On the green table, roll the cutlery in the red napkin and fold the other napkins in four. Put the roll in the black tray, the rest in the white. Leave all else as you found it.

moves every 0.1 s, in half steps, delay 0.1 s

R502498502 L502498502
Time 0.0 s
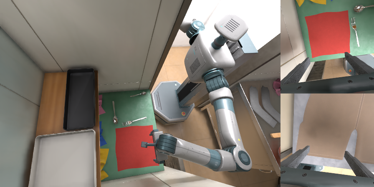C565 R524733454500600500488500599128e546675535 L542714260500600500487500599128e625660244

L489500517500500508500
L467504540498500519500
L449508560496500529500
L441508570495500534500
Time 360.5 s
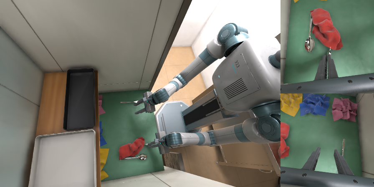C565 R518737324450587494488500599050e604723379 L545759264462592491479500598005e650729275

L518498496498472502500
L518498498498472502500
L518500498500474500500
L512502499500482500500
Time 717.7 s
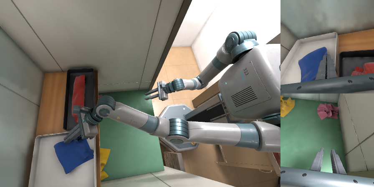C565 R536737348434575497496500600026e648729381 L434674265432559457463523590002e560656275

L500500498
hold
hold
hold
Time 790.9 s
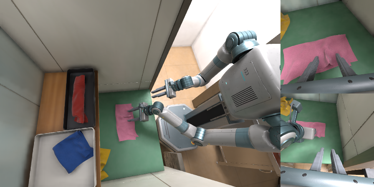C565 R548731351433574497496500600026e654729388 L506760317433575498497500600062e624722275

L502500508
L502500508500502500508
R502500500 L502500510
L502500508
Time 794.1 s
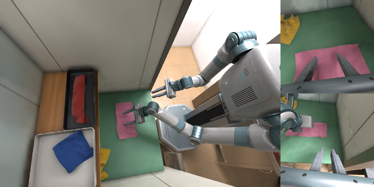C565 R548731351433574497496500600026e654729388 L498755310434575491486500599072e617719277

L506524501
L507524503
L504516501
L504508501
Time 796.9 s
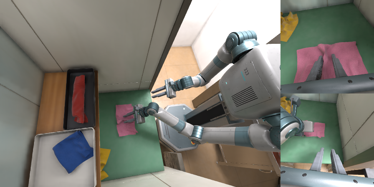C565 R549731351433574497496500600026e654729388 L499760310433574490486500599028e619720278

hold
L504508497500500498490
L504508497500500498490
L504506497500500498496
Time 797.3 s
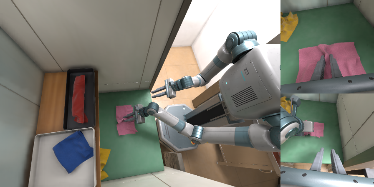C565 R549731351433574497496500600026e654729388 L499760310433574490486500599018e619720278

hold
hold
hold
L504508497500500500493
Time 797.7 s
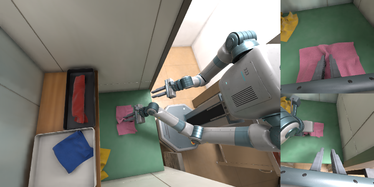C565 R549731351433574497496500600026e654729388 L499760310434574490486501599015e619720278

L504506497500500500493
L504506497500500498495
L504506497500498498495
L504508497
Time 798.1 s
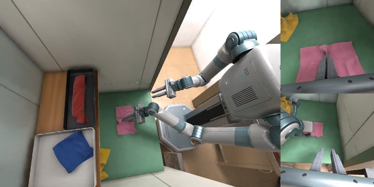C565 R549731351433574497496500600026e654729388 L499760310433574490486501599003e619720278

hold
hold
L504506497
hold
hold
L504508497
hold
L504506497
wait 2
L504508497
hold
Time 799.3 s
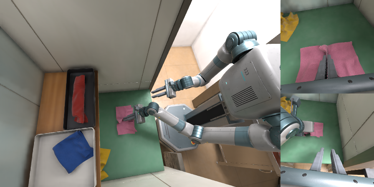C565 R549731351433574497496500600026e654729388 L499760310433574490485501599003e619720278

hold
L504506497
hold
hold
L504508497
hold
L504506497
hold
hold
L504508497
hold
L504506497
hold
hold
L504508497
hold
hold
L504506497
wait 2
L504508497
hold
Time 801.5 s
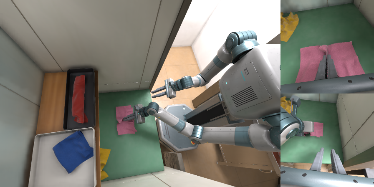C565 R549731351433574497496500600026e654729388 L499760310433574490485501599003e619720278

L504506497
hold
hold
L504508497
hold
hold
L504506497
hold
hold
L504508497
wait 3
L504484497502500498500e492498491
L504462497
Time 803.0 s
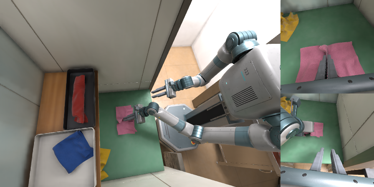C565 R549731351433574497496500600026e654729388 L499760310433574490485501599003e619720278

L502440498502502498500
L502432500
L502430498
L502432498
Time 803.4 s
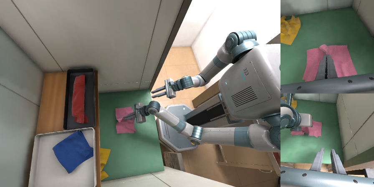C565 R548731351433574497496500600026e654729388 L499751310434575491486500599003e617719277

L500434492
L502436489
L501438485500500502500
L501438485
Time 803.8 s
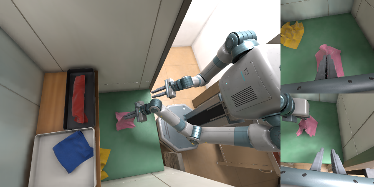C565 R548731351433574497496500600026e654729388 L499739309434575491486500599003e614718278

L501438484e479490488
L501438484498500502500
L500438482498500502500
L501438484
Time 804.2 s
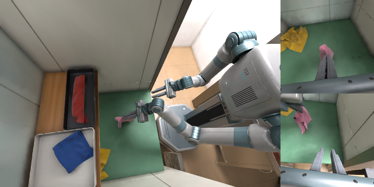C565 R548731351433574497496500600026e654729389 L499728306433574491486500599003e611716276

L501438484500500502500
L501442485500500502500
L500458490
hold
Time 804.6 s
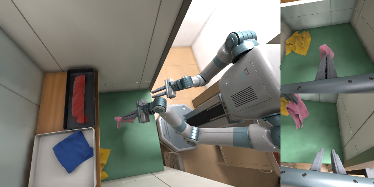C565 R548731351433574497496500600026e654729389 L499717303432573491487500599003e608714276

hold
hold
hold
hold
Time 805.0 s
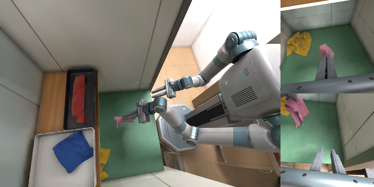C565 R548731351433574497496500600026e654729389 L498716303432573491486500599003e607714276

hold
hold
hold
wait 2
L502464479499498506500
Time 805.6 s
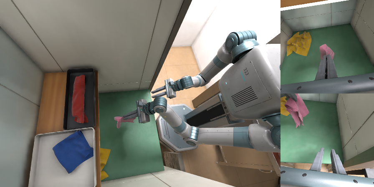C565 R548731351433574497496500600026e654729389 L498716303432573491486500599003e607714276

L500430461498498511500
L499406447497498515500
L499402445497498515500
L501402445499498513500e468482466
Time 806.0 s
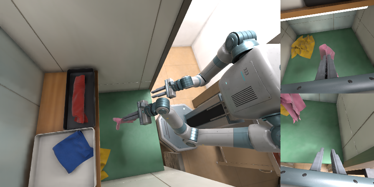C565 R548731351433574497496500600026e654729389 L498707298429569490486500599003e605713273

L501402447499498513500
L499400447497498513500
L499402445497498515500
L499402445497498515500
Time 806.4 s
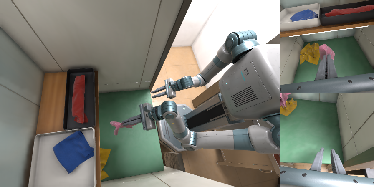C565 R548731351433574497496500600026e654729389 L498689288423563488485500599003e599709268

L501402447499498515500
L499400447497498513500
L497398447497496513500
L495396448497496513500e449454470
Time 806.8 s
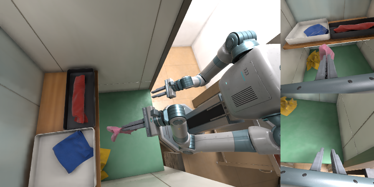C565 R548731351433574497496500600026e654729389 L497671278418556487484500599003e592704263

L494394450498496511500e445446473
L492390451498494511500e441438474
L490388451498494509500
L490388453498494509500
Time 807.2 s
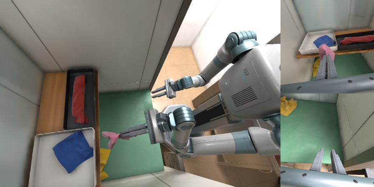C565 R548731351433574497496500600026e654729389 L495652269415550484481500598003e582695258

L489392455498494509500
L494426471
L499462486499498504500
hold
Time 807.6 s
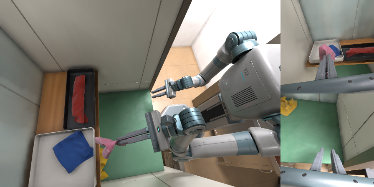C565 R548731351433574497496500600026e654729389 L493634261413546480478500597003e573683255

hold
hold
hold
hold
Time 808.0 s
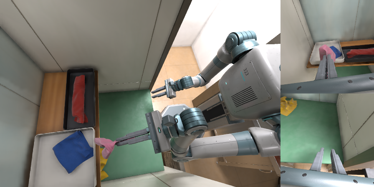C565 R549731351433574497496500600026e654729389 L493633260413545480478500597003e573682254

L502498500
hold
hold
hold
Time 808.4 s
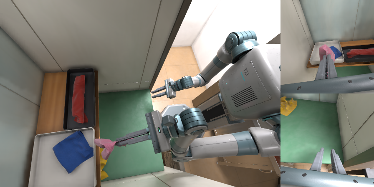C565 R548731351433574497496500600026e654729388 L493633260413545480478500597003e573682254

hold
hold
hold
L472496481503498495500
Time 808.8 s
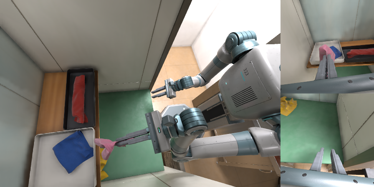C565 R548731351433574497496500600026e654729388 L493633260413545480478500597003e573682254

L439494464504498489500
L416492450505498485500
L412494449505498485500
L412494449503498485500
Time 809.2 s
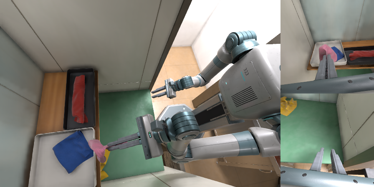C565 R549731351433574497496500600026e654729388 L484633255416550480477500597003e569677253

L414492451503498485500
L418492450503498485500
L421496453505498485500
L426502460503498487500
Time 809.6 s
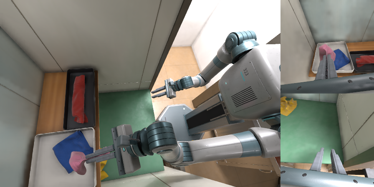C565 R548731351433574497496500600026e654729388 L468632246422559480475500597003e563664250

L432508467502498491500
L439514472503500493500
L444518475503500493500
L450522478502500491500
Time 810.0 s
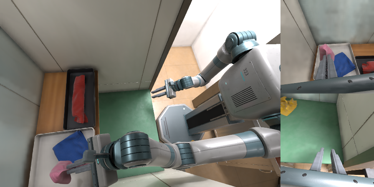C565 R548731350433574497496500600026e654729389 L454634240427565480474500597003e559654249

L457528480502500491500
L468534486
L478536490501500496500
L489528496
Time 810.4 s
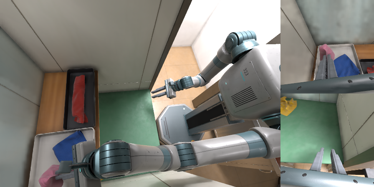C565 R548731350433574497496500600026e654729389 L446639236430569481474500597003e558647248

L498512498
hold
hold
hold
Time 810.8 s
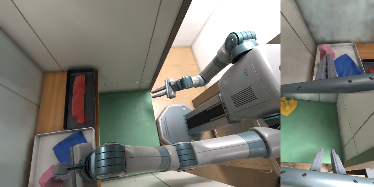C565 R548731350433574497496500600026e654729389 L444643235431570482474500597003e558647248

hold
hold
hold
hold
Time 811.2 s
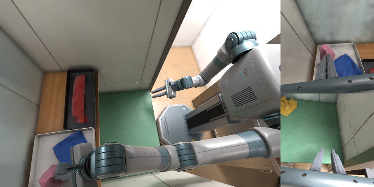C565 R548731350433574497496500600026e654729389 L444643235431570481474500597003e558647248

hold
hold
hold
L503510504
L501524506
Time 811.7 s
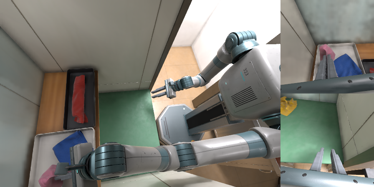C565 R548731350433574497496500600026e654729389 L444643235431570481474500597003e558647248

L498532511498500498500
L495530515494500499500
L497526523491500498500
L496524528491500498500
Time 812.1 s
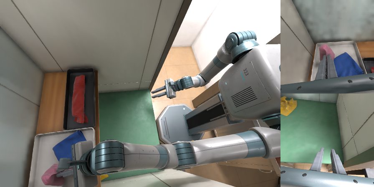C565 R548731350433574497496500600026e654729389 L443648237432570480474502597003e558650249

L496520528491500498500
L496522528491500498500
L496524528489500498500
L494526530489500498500
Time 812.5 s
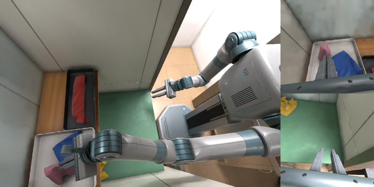C565 R548731351433574497496500600026e654729389 L442653242433570476474508596003e558652253

L494526530490500500500
L494528530490500500500
L496530529490500500500
L496528529489502498500
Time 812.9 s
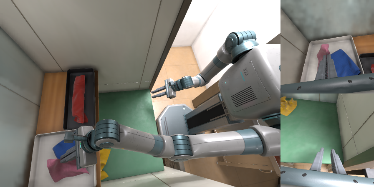C565 R548731351433574497496500600026e654729388 L440658247433569471474515595003e559654257

L498518521492502500500
hold
hold
hold
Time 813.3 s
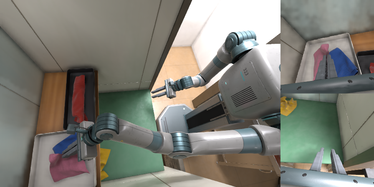C565 R548731351433574497496500600026e654729388 L440662251433568469475519595003e559656259

hold
L502498500
L502500502
L500506508496500499500
L497516517489500498500
L497522523485500499500
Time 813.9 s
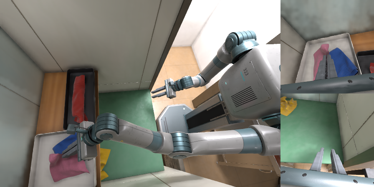C565 R548731351433574497496500600026e654729389 L439662251433568468475520595003e559656260

L495524526485500499500
L497524525485500497500
L497524523485500497500
L498520521487500499500
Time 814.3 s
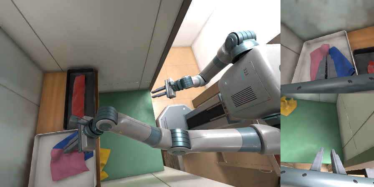C565 R548731351433574497496500600026e654729389 L438667255434565462475528593003e559656263

L498520521489500498500
L499516516489500498500
L499516515489500498500
L500508510
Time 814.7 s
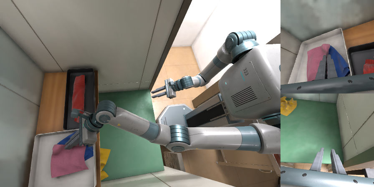C565 R548731351433574497496500600026e654729389 L437671259435563457476536590003e559656267

hold
hold
L504498499500500498500
hold
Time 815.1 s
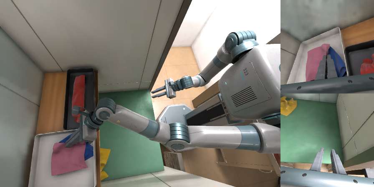C565 R548731351433574497496500600026e654729389 L437672260436562455476539589003e559655269

hold
L502496502500500500508
L501494506500500502519
L502492508
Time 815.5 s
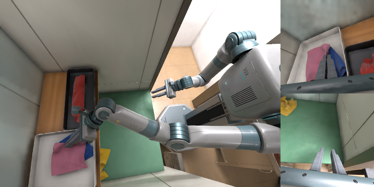C565 R548731351433574497496500600026e654729389 L437672260436563455476539589005e559655269

L504494507
L503494504500500500500
hold
hold
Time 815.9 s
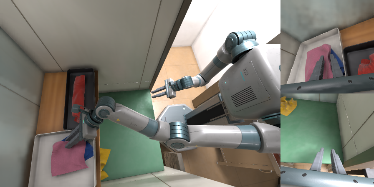C565 R548731351433574497496500600026e654729389 L437672262436562455476539589022e559654270

L504498499
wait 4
L504498497
hold
hold
hold
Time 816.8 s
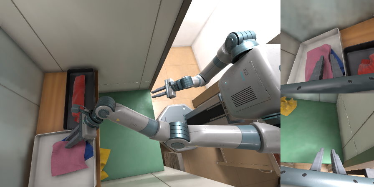C565 R548731351433574497496500600026e654729389 L437672262436562455476539589022e559654270

L508484507502500502500
L511470514506500501500
L514460518509500502500
L517456515509500502500
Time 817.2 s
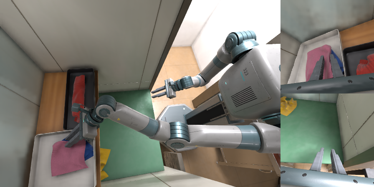C565 R548731351433574497496500600026e654729389 L437669263436563457476537590022e559654270

L520454508513502501500
L521450502517504503500
L523446495521504502500
L527446492523504501500
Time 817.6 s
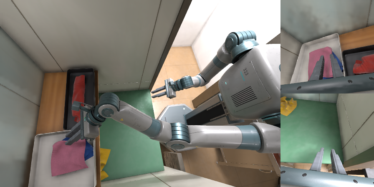C565 R548731351433574497496500600026e654729389 L440661265434566463477529593022e558654269

L531446491523504501500
L537450492521504502500
L545458492517506503500e504514472
L555464490515506503500
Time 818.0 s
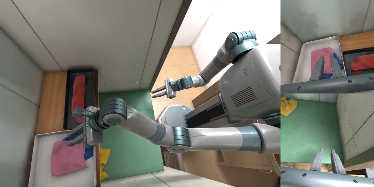C565 R548731351433574497496500600026e654729389 L446651263432569475479515597022e558654265

L563470491513506503500
L570476491511506502500
L572478491509506502500
L572480491509506502500
